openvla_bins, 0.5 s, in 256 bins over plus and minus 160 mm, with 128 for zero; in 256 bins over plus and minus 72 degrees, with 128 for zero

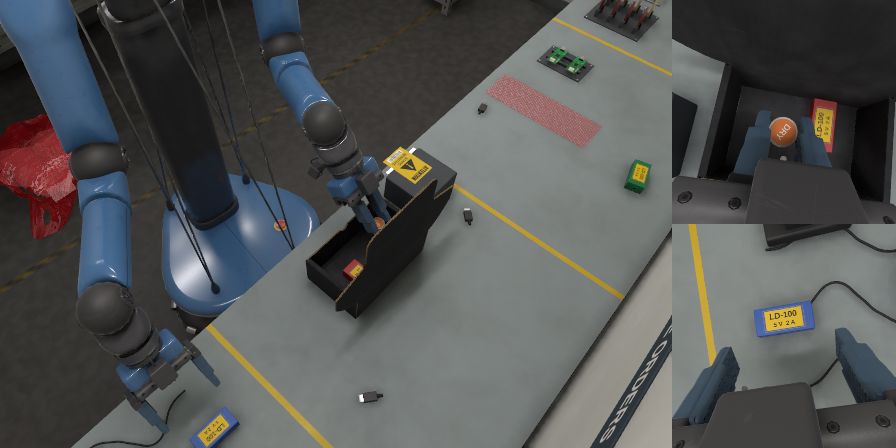R -247 293 855, 38 77 51, -70 60 -39, 94. L 81 -5 1011, 46 77 44, -67 63 -40, 27. Base. Camera 1774, 0 -54 -84

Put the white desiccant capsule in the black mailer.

149 163 148 128 129 129 255 141 167 160 128 128 129 56 128 128 128
